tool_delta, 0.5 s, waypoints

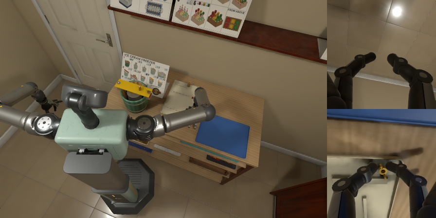R 283 1301 730, -2 100 -8, -20 -8 -98, 13, tips 0 -16 145, 23 103 129, 0 15 147, -23 103 129. L -848 1275 753, -1 100 1, -16 1 -99, 19, tips 0 19 145, 23 -102 129, 0 -17 147, -23 -103 129. Base. Camera 1327, 2 85 53, 100 -3 0

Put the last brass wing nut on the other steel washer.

R500499503500500500501t500500500i500500500m500500500r500500500 L500500500500500500501t500500500i500500501m500500500r500499499 B500500500
